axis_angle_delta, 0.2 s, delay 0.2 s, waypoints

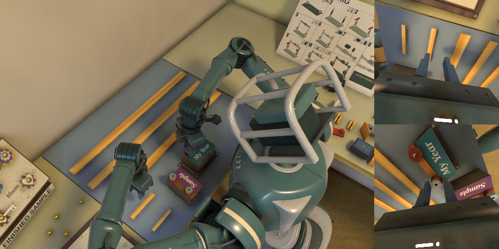R 318 17 91, 1 1 -100, -92 40 -1, 28. L 352 240 85, 0 0 -100, 100 0 0, 32. Base. Camera -52 549 1055, 36 -50 -79, -79 -61 3

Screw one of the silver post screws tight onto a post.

right rotation: 0.00 0.00 -1.00 4.8; gripper: 1.7
left position: 0.0 -0.1 0.0; rotation: -0.13 0.70 -0.70 0.1
base: 0.0 0.0 0.0
